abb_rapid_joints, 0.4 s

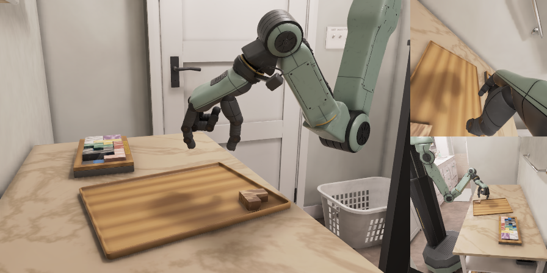R joints -41 9 128 -38 -110 16, 481 193 119, 2 -27 -96, 100 -3 3, 43, tips 19 14 149, 19 99 150, 8 52 89, -14 48 80. Torso joints 599. Base. Camera 455 892 316, 5 -97 -25, -100 -5 -1
MoveAbsJ [-41.4,9.3,127.7,-38.5,-109.9,15.8], vmax, fine, tool0;
g_MoveTo 43.0;
Set_thumb [19.2,13.5,148.6];
Set_index [19.3,99.1,149.9];
Set_middle [8.2,52.1,89.4];
Set_ring [-13.6,48.1,79.7];
Set_torso [598.8];
Set_base [0.0,0.0,0.0];

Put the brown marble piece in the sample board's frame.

MoveAbsJ [-54.9,3.4,128.9,-44.1,-108.3,11.3], vmax, fine, tool0;
g_MoveTo 43.2;
Set_thumb [19.0,13.6,148.6];
Set_index [19.2,99.5,149.9];
Set_middle [8.2,52.1,89.5];
Set_ring [-13.6,48.1,79.9];
Set_base [0.2,0.0,0.0];
